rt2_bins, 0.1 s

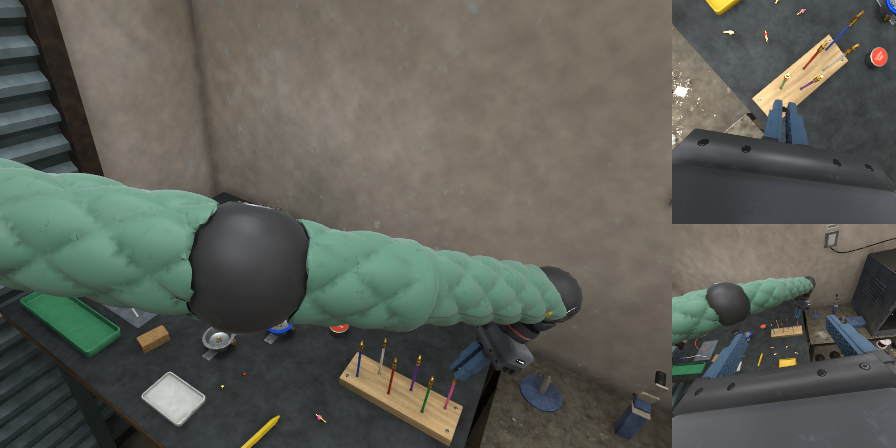R 636 -121 560, 53 78 -34, 83 -55 5, 110. L 953 256 141, -50 0 -87, -1 100 1, 7. Camera 648 -154 727, 12 83 -54, 99 -11 6

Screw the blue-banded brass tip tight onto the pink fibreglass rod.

0 128 128 128 128 128 128 0 128 128 128 129 128 98 255
